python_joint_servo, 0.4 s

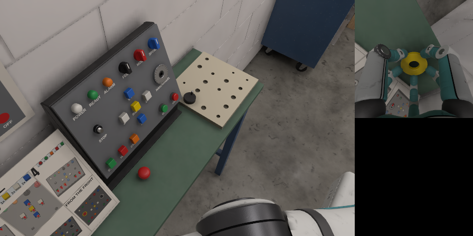R joints -46 63 65 0 51 -44, 535 489 13, 1 1 -100, 0 100 1, 51, tips 0 -33 146, 32 -10 146, 20 28 146, -20 27 146, -32 -10 146. Torso joints 774. Base. Camera 335 341 831, 31 -47 -83, -81 -59 4
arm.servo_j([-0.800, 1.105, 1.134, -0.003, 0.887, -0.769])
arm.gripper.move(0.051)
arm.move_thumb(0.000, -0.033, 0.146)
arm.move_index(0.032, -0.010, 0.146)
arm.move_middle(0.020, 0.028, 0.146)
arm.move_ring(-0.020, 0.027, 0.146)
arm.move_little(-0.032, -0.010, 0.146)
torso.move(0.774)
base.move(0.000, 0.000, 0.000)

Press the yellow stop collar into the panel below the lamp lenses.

arm.servo_j([-0.815, 0.784, 1.539, -0.220, 0.689, -0.595])
arm.gripper.move(0.037)
arm.move_thumb(0.000, -0.030, 0.145)
arm.move_index(0.026, -0.009, 0.144)
arm.move_middle(0.017, 0.023, 0.144)
arm.move_ring(-0.016, 0.022, 0.144)
arm.move_little(-0.027, -0.008, 0.144)
